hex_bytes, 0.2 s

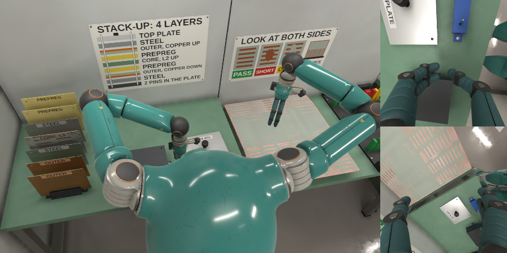R 373 844 842, -1 100 1, -30 0 -95, 126, tips 0 -75 146, 12 74 147, -12 74 147. L -13 1020 711, 1 100 9, 21 9 -97, 15, tips 0 17 145, 12 -16 147, -12 -15 146. Base. Camera 1115, 2 75 66, 100 -3 0

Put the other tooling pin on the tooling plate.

800800800800800800000800800800800800800800800800A308F48247E97F87FFE10800800800800800800800800800800800800
